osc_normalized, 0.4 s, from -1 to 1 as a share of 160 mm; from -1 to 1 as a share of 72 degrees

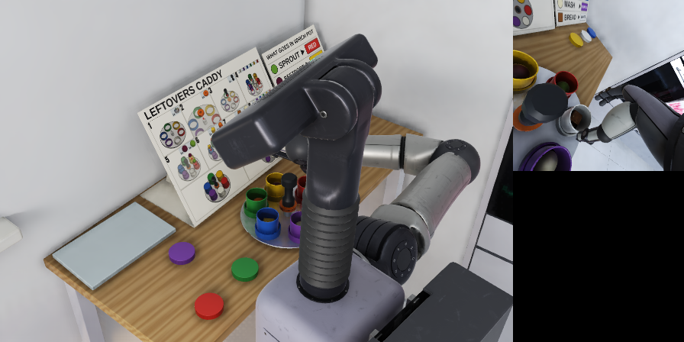R 381 -412 93, 0 0 -100, 2 -100 0, 62, tips 12 3 105, 20 78 106, 5 76 106, -8 34 54. Base. Camera -259 413 950, 57 -55 -61, -69 -72 0

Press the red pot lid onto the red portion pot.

[0.000, 0.005, 0.006, 0.001, -0.001, -0.006, -1.00, 0.000, 0.000, 0.000, 0.000, 0.000, 0.000, 0.000, 0.005, 0.006, 0.000, -0.002, 0.009, 0.000, 0.000, 0.000]
